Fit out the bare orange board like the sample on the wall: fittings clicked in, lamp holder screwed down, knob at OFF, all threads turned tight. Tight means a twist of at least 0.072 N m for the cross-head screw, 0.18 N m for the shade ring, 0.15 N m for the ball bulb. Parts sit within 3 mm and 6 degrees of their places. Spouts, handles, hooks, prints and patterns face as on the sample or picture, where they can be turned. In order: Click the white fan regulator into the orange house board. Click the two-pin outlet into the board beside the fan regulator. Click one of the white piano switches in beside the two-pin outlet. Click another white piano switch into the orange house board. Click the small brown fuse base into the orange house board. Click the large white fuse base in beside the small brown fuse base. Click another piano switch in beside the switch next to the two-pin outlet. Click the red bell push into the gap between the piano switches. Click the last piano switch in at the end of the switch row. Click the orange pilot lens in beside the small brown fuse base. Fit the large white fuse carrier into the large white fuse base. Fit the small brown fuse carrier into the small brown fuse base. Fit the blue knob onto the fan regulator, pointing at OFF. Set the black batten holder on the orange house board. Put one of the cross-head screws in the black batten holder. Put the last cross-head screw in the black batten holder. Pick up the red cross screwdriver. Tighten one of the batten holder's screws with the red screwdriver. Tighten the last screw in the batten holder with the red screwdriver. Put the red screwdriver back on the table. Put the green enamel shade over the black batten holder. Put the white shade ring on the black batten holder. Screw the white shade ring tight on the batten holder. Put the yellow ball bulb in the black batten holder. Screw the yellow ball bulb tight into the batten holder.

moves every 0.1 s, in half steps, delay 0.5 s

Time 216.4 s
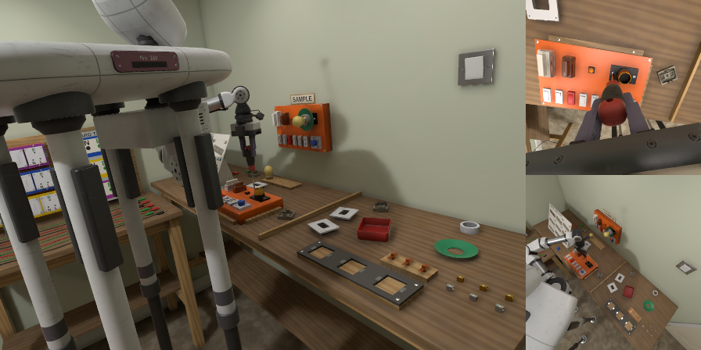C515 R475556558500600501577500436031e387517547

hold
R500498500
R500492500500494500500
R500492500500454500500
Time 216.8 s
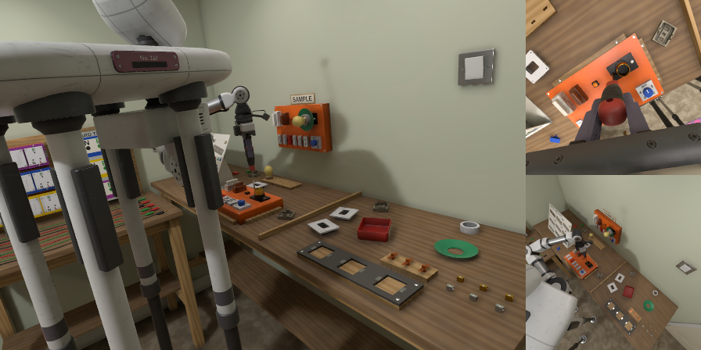C515 R475556558500600501525501403031e388521549

R501494498500410500500e493452480
R500498500500388500500
R502500501500384500500e493440471
R502500501500382500500
R501498498500382500500e499472487
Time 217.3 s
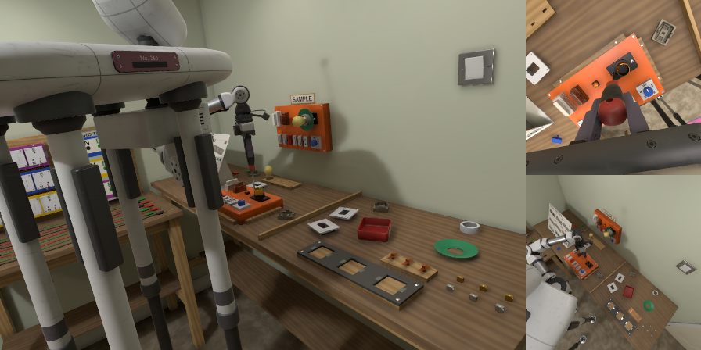C515 R475555558500600501526501403031e388521549

R503498499501382498500e499504502
R502500501501384498500e500510504
R502500501500384500500e502500501
R502500501500382500500e502500501
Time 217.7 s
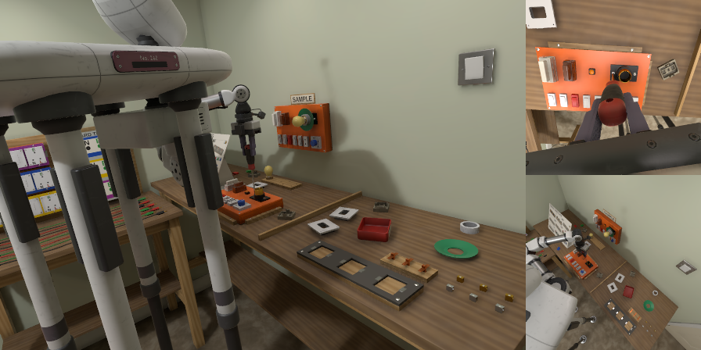C515 R475555558500600501584501446031e387510544

R502500501500382500500e500498500
R499500502500384500500e499502502
R499498502500384500500e498500499
R499500502501382498500e499498497
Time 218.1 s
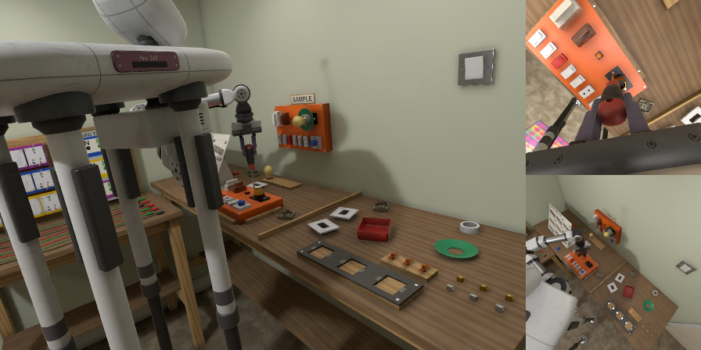C515 R476555558500600501596500528031e387508543

R499500502501382498500e499506502
R499500502500382500500e500498500
R500500500500382500500e501496498
R500498500500382500500e499504502
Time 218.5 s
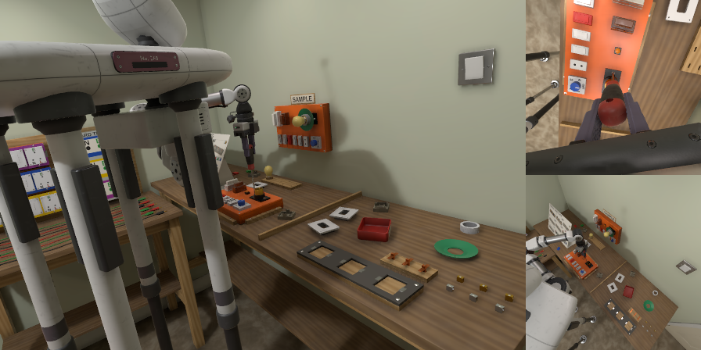C515 R476555558499600501532499595031e388507543

R498500499500384500500e499498497
R497500501500384500500e499498497
R497500501500382500500e499506502
R500500500500390500500e498500499
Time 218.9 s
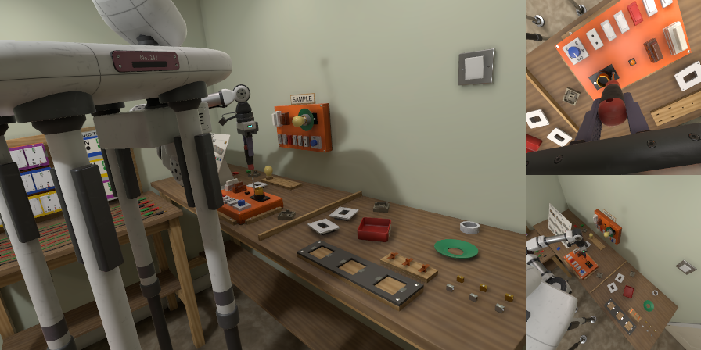C515 R476555558500600501459499591031e387507543

R500506500500430500500
R498512499500480500500
R500510500500542500500
R502506501500590500500e502538520
